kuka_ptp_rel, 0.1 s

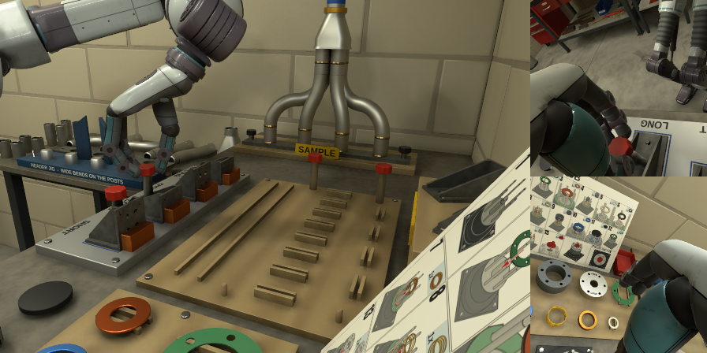R joints 137 34 -72 101 71 -97 63, 774 -60 322, 0 0 -100, 100 -1 0, 119, tips 21 -14 152, 30 130 154, 6 130 155. L joints -12 116 41 107 142 -78 -95, 584 337 95, 1 0 -100, 50 87 0, 19, tips 22 -37 153, 34 -77 154, 9 -77 155. Torso joints 324. Base. Camera 1164 32 295, -66 68 -33, 71 70 2

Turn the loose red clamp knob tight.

L: PTP_REL {A1 -1.60, A2 2.57, A3 1.24, A4 -0.77, A5 -1.41, A6 -4.84, A7 -8.24}
L: GRIP(4.3)
